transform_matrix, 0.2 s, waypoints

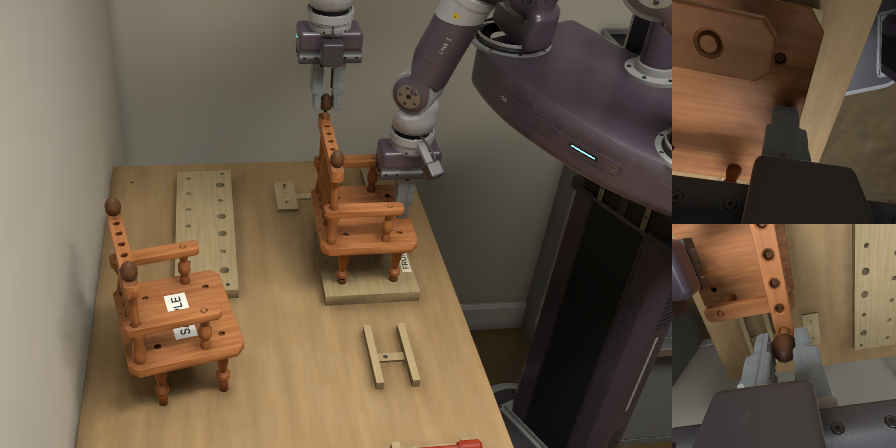R 350 -278 301, -1 0 -100, 91 -41 -1, 19. L 264 -164 134, 0 0 -100, -91 41 0, 0. Base. Camera 970 667 925, -45 -65 -61, -84 53 6
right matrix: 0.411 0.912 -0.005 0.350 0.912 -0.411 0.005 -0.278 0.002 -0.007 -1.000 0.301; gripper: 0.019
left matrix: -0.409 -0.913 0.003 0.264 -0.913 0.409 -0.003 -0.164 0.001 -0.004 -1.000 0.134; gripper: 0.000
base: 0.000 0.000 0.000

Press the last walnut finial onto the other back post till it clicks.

right matrix: 0.410 0.912 -0.003 0.351 0.912 -0.410 0.006 -0.277 0.004 -0.005 -1.000 0.301; gripper: 0.001
left matrix: -0.409 -0.912 0.004 0.263 -0.912 0.409 -0.004 -0.163 0.002 -0.005 -1.000 0.130
base: 0.000 0.000 0.001
